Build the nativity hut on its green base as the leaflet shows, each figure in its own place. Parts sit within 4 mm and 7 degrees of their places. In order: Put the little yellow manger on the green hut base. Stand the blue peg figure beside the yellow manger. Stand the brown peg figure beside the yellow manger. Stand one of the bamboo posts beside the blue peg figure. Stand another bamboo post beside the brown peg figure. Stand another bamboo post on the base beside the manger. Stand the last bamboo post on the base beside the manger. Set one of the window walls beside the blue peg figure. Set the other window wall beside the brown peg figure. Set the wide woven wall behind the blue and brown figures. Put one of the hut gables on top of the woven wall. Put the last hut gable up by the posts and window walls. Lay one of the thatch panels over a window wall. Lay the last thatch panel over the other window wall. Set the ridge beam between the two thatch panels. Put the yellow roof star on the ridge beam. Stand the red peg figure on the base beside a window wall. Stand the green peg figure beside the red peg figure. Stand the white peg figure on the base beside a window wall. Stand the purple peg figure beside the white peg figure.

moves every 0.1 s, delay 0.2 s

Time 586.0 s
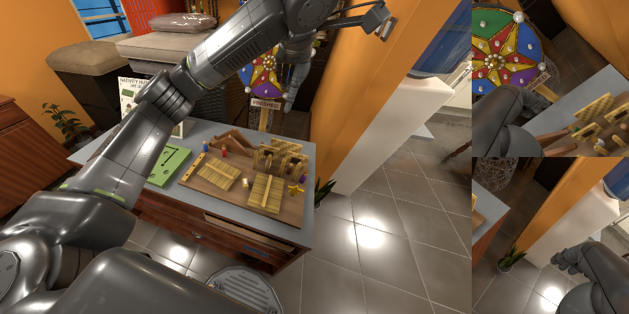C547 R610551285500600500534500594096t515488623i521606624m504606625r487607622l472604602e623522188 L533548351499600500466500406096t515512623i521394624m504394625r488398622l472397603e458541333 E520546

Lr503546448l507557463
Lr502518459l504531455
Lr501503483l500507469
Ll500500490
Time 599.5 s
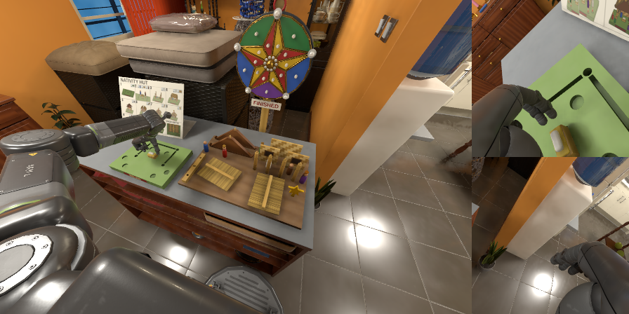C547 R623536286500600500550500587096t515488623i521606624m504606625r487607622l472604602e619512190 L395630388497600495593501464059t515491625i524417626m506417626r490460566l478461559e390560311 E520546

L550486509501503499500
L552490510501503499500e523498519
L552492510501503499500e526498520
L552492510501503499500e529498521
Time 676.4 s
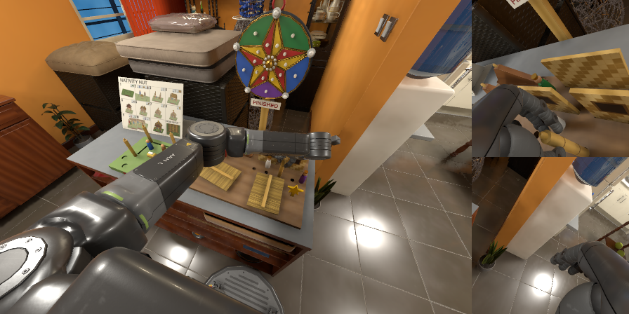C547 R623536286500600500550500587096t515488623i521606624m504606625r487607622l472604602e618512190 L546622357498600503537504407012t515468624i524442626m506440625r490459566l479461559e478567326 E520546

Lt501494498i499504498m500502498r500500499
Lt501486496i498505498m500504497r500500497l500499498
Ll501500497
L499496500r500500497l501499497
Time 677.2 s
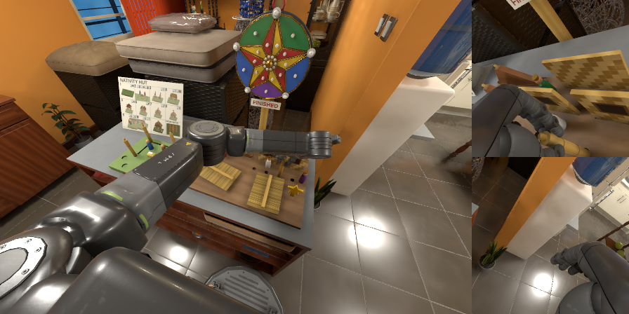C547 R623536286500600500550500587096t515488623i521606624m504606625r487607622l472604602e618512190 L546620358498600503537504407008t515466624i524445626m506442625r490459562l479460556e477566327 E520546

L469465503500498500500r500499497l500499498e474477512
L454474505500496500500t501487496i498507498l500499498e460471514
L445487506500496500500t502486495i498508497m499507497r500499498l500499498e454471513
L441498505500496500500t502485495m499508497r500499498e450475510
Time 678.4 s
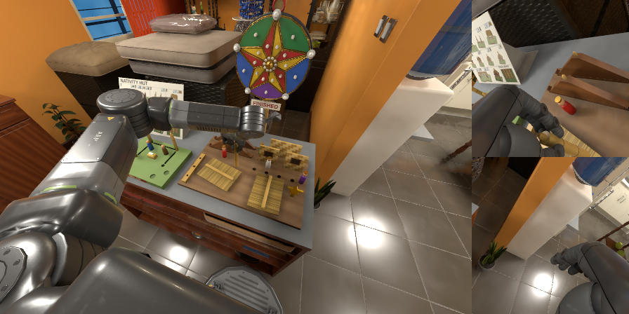C547 R623535286500600500550500587096t515488623i521606624m504606625r487607622l472604602e618512190 L492606363498600503549503413006t515466624i524446625m505442625r489458556l478458551e424548331 E520546

L442503506499495501500
L441502506500495501500
L443500506500496500500
L442501506500496500500
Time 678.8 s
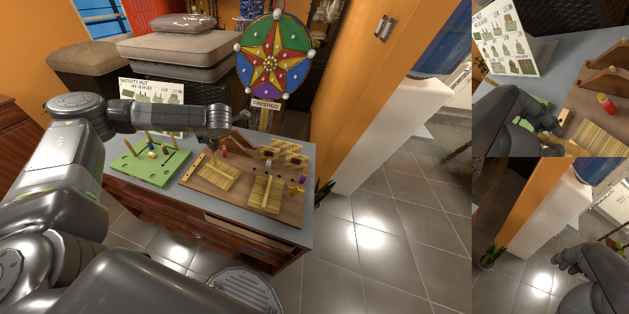C547 R623536286500600500550500587096t515488623i521606624m504606625r487607622l472604602e619512190 L468607366498600502555503416006t515466624i524446625m505442625r489458556l478458551e405549323 E520546

L442501506500496500500
L442501506500496500500
L443501506500496500500
L443501506500495500500
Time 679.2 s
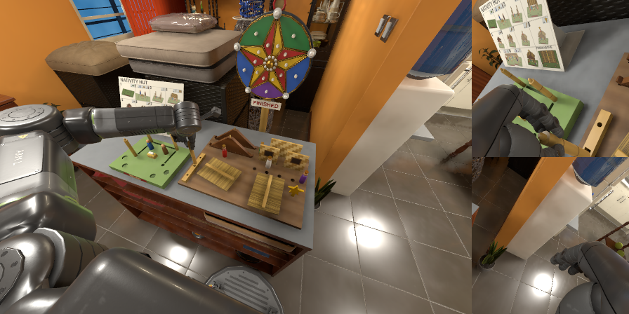C547 R623536286500600500550500587096t515488623i521606624m504606625r487607622l472604602e619512190 L445607368498600503559503420006t515466624i524446625m505442625r489458556l478458551e388551310 E520546

L443501507500495500500
L445504507501496500500
L447507506501496501500
L460512504
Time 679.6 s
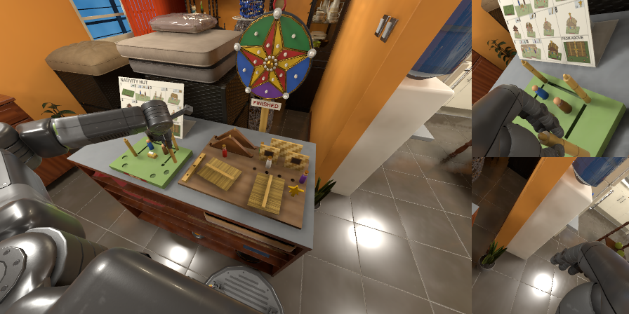C547 R623536286500600500550500587096t515488623i521606624m504606625r487607622l472604602e619512190 L421608371498600502564503424006t515466624i524446625m505442625r489458556l478458551e378552298 E520546

L480516502500499500500
L495515501
L501507501
hold
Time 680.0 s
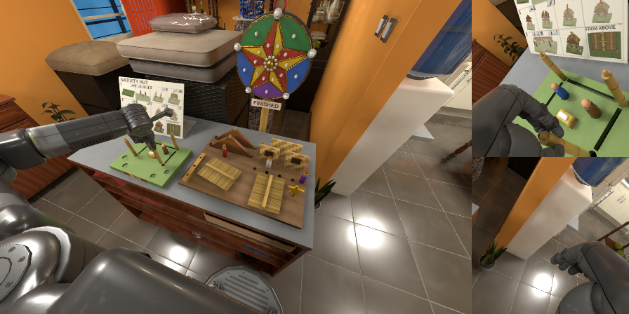C547 R623535286500600500550500587096t515488623i521606624m504606625r487607622l472604602e619512190 L408614372498600502567503425006t515466624i524446625m505442625r489458556l478458551e375553293 E520546

hold
hold
hold
hold
L502500501t501485494m500508496
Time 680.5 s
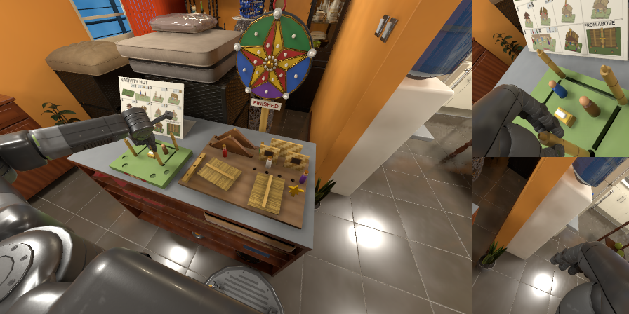C547 R623535286500600500550500587096t515488623i521606624m504606625r487607622l472604602e619512190 L408615372498600503567503425006t515466624i524446625m505442625r489458556l478458551e375553293 E520546

hold
hold
hold
L501500500
L502501501
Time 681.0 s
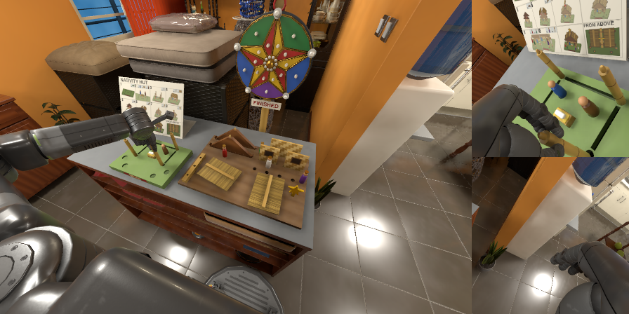C547 R623536286500600500550500587096t515488623i521606624m504606625r487607622l472604602e619512190 L408615373498600503567503425006t515465623i524446625m505442625r489458556l478458551e375553293 E520546

L503501502501499501500
L504502502
L503502501501500501500
hold
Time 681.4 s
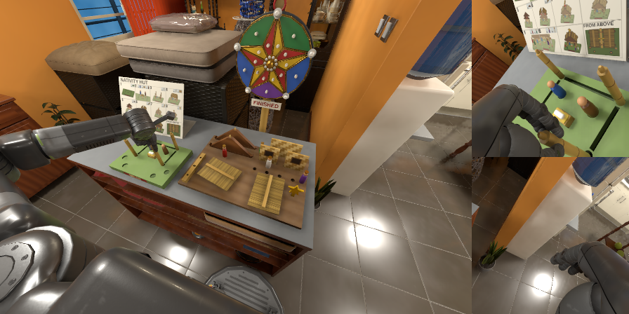C547 R623535286500600500550500587096t515488623i521606624m504606625r487607622l472604602e619512190 L409616373497600503567504426006t515465623i524446625m505442625r489458556l478458551e376553294 E520546

L500501500
L500502500
hold
L500501501
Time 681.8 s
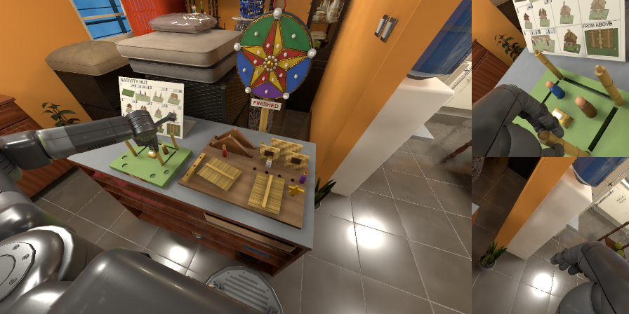C547 R623535286500600500550500587096t515488623i521606624m504606625r487607622l472604602e619512190 L409617373497600504567505426006t515465623i524446625m505442625r489458556l478458551e376553295 E520546

L500502500t500486495
L500503500
L500500501
L500499501
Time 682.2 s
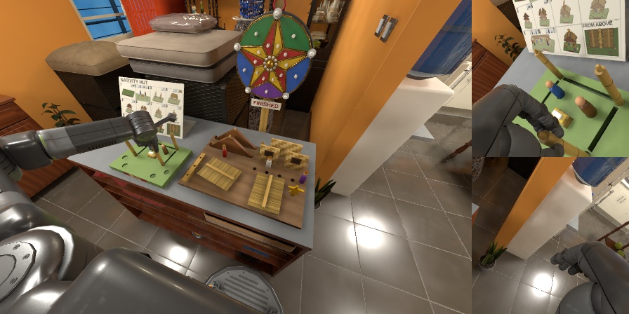C547 R623536286500600500550500587096t515488623i521606624m504606625r487607622l472604602e619512190 L409617373497600504567505426006t515465623i524447625m505442625r489458556l478458551e376553295 E520546

hold
hold
hold
hold
L501498500
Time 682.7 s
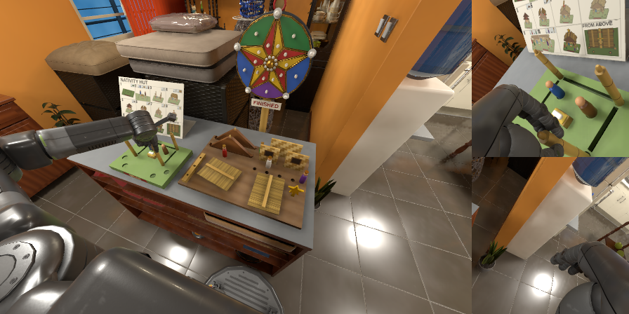C547 R623536286500600500550500587096t515488623i521606624m504606625r487607622l472604602e619512190 L409617373497600504567505426006t515465623i524447625m505442625r489458556l478458551e376553295 E520546

L501497500
L500497500
L500498500
hold
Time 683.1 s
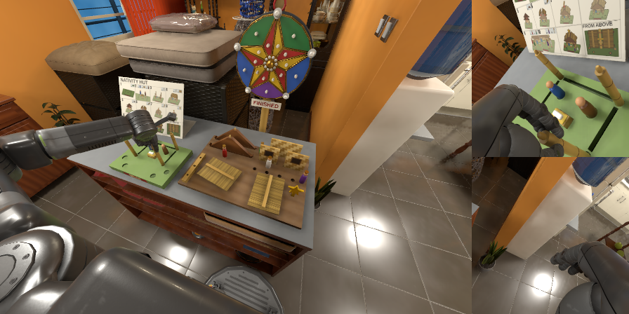C547 R623536286500600500550500587096t515488623i521606624m504606625r487607622l472604602e619512190 L409616373497600504567505426006t515465623i524447625m505442625r489458556l478458551e376553294 E520546

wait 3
L501500500502500501500
hold
L500501500501500501500
L500501500
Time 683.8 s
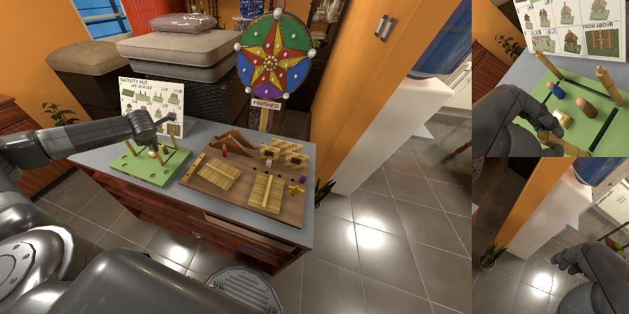C547 R623536286500600500550500587096t515488623i521606624m504606625r487607622l472604602e619512190 L409616373496600505567507426006t515465623i524447625m505442625r489458556l478458551e376553294 E520546

L500502500
L500502500
L500502500
L500502500
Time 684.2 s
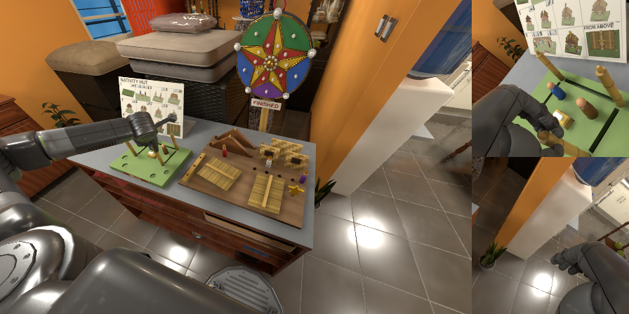C547 R623536286500600500550500587096t515488623i521606624m504606625r487607622l472604602e619512190 L409617373496600506567507426006t515465623i524447625m505442625r489458556l478458551e376553294 E520546

hold
L501502500
L501503501
L500505501
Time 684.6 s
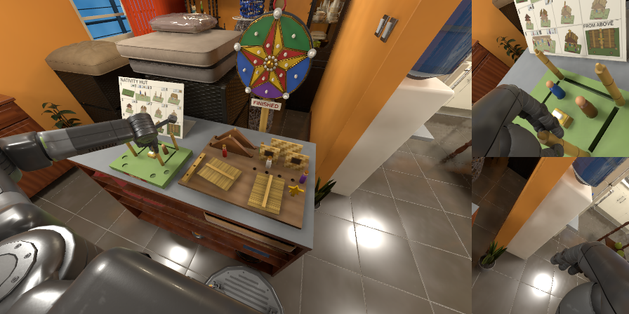C547 R623536286500600500550500587096t515488623i521606624m504606625r487607622l472604602e619512190 L409618373496600506567507426006t515465623i524447625m505442625r489458556l478458551e376554294 E520546

L500504500
L500504500
L501504500
L500504500
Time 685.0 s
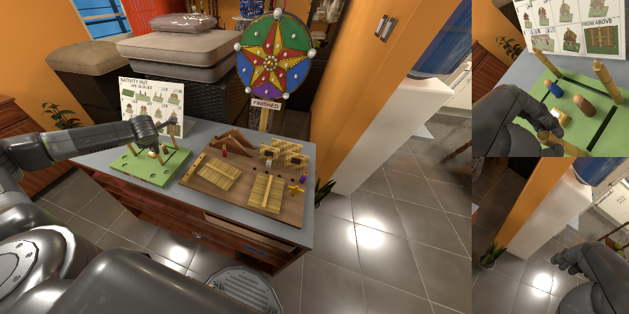C547 R623536286500600500550500587096t515488623i521606624m504606625r487607622l472604602e619512190 L409620373496600506567507426006t515465623i524447625m505442625r489458556l478458551e376554295 E520546

L500503500
hold
L501501500
Lt501486496m500509495
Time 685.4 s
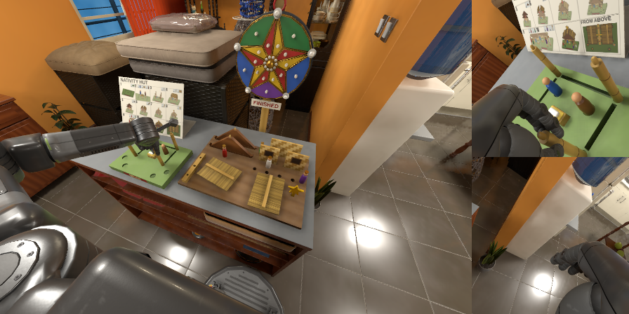C547 R623536286500600500550500587096t515488623i521606624m504606625r487607622l472604602e619512190 L409621373496600506567507426006t515465623i524447625m505442625r489458556l478458551e376554295 E520546

hold
L500500501
hold
hold
L500500500
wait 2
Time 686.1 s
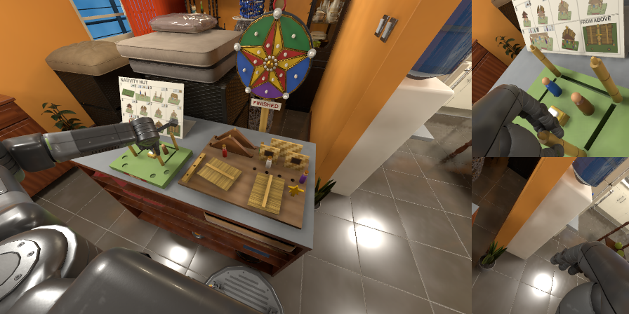C547 R623536286500600500550500587096t515488623i521606624m504606625r487607622l472604602e619512190 L409621373496600506567507426006t515466624i524447625m505442625r489458556l478458551e376554295 E520546

Lt501493498i499503499m500505498
Lt500500499i500501500m500501500
Lt500501500i500499500m500499500
Lt500501500i500498500m500498500
Lt500501500i500497500m500498500
Lt500502500i500497500m500497500
Lt500508500i500487500m500491500r500501502l501502502
